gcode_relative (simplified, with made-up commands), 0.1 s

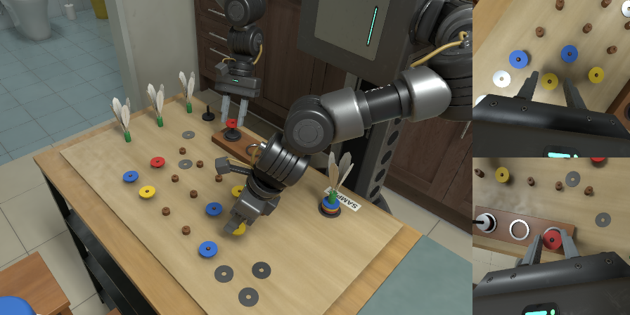R 475 -60 87, 37 21 -91, 49 -87 0, 37. L 659 197 56, 21 -37 -91, -87 -50 0, 50. Base. Camera 969 605 648, -47 -61 -64, -80 61 0

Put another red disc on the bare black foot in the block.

T1 G91 G1 X0.0 Y-0.7 Z-8.5 A0.0 B0.0 C0.0 S32.5
T2 G91 G1 X-0.1 Y0.0 Z-3.8
